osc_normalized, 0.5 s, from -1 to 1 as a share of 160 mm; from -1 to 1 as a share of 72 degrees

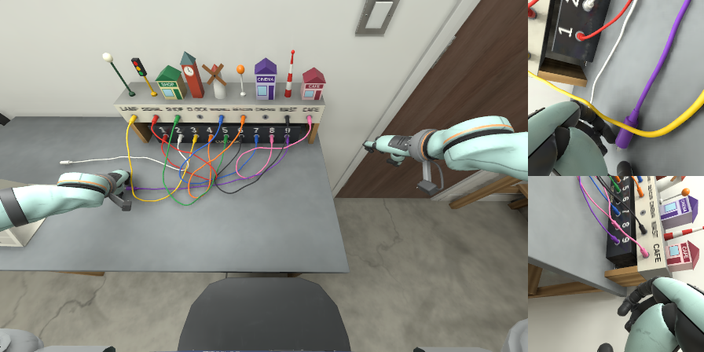R 479 -314 128, 31 -30 -90, 69 72 0, 23, tips 13 15 90, 13 64 91, 5 37 62. L 447 458 0, 0 42 -91, -100 1 0, 14, tips 14 -21 91, 14 -58 91, 6 -36 62. Base. Head 0 46. Camera 167 1 502, 55 0 -83, 0 -100 0

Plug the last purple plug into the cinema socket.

[-0.001, -0.001, 0.000, 0.000, 0.000, 0.000, 0.44, 0.000, 0.000, 0.000, 0.000, 0.000, 0.000, 0.000, 0.000, 0.000, -0.001, -0.163, -0.011, 0.000, 0.000, 0.000, 0.90, 0.004, -0.024, -0.011, 0.005, 0.032, -0.010, -0.003, 0.001, -0.006, 0.000, 0.000, 0.000, 0.000, 0.000]
